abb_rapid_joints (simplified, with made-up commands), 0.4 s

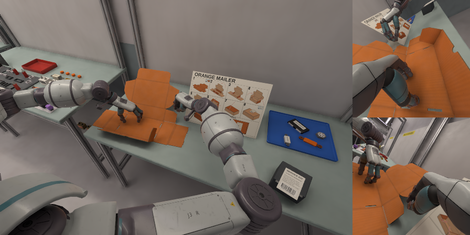R joints 90 54 -69 91 118 -29 -46, 826 -167 97, 23 43 -87, 53 69 49, 0, tips 21 49 153, 30 64 155, 6 63 154. L joints 95 49 -78 105 78 -51 -9, 702 94 23, 0 0 -100, -46 89 0, 66, tips 22 -15 154, 30 -101 155, 6 -101 154. Torso joints 410. Base. Camera 133 -469 772, 65 29 -71, 38 -92 -3
T_ROB_R: MoveAbsJ [89.8,53.9,-69.5,91.2,117.6,-29.3,-45.5], v10, fine, tool0;
T_ROB_R: g_MoveTo 0.0;
T_ROB_R: Set_thumb [21.0,49.0,153.1];
T_ROB_R: Set_index [29.9,63.9,154.7];
T_ROB_R: Set_middle [6.2,63.5,154.3];
T_ROB_L: MoveAbsJ [94.8,48.8,-78.4,105.5,78.0,-50.9,-9.0], v10, fine, tool0;
T_ROB_L: g_MoveTo 65.7;
T_ROB_L: Set_thumb [21.5,-15.2,154.0];
T_ROB_L: Set_index [30.1,-101.5,154.6];
T_ROB_L: Set_middle [5.8,-101.0,154.4];
Set_torso [409.5];
Set_base [0.0,0.0,0.0];

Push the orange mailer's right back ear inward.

T_ROB_R: MoveAbsJ [77.0,48.0,-56.3,81.4,132.2,-44.5,-69.4], v200, fine, tool0;
T_ROB_R: Set_thumb [21.7,53.9,151.3];
T_ROB_R: Set_index [29.9,60.4,153.1];
T_ROB_R: Set_middle [6.3,62.4,153.9];
T_ROB_L: MoveAbsJ [93.7,48.4,-79.1,104.3,77.5,-49.9,-10.2], v30, fine, tool0;
T_ROB_L: g_MoveTo 69.0;
T_ROB_L: Set_thumb [18.4,-15.4,153.7];
T_ROB_L: Set_index [30.8,-109.8,155.4];
T_ROB_L: Set_middle [5.8,-99.8,154.7];
Set_base [-0.1,0.0,0.0];
